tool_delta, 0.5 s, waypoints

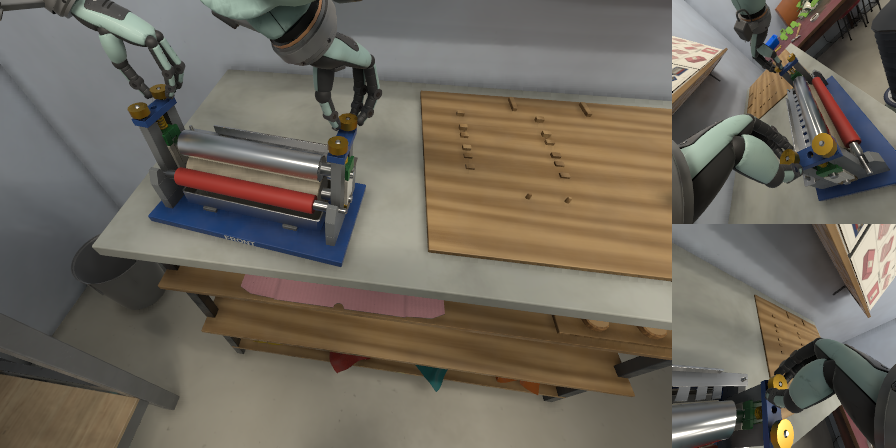R 14 225 353, 6 100 -2, 82 -4 57, 17, tips 14 24 104, 17 53 105, 4 54 105. L -255 226 425, 2 100 0, -100 2 -8, 17, tips 14 -25 104, 18 -55 106, 3 -55 104. Base. Head 0 34. Camera 401, 0 78 62, 100 0 0

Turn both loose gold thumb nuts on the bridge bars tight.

R499498498499501451506t500496500i500503500m500503500 L500499498499501451506t501504500i501498500m500497500 B500500500
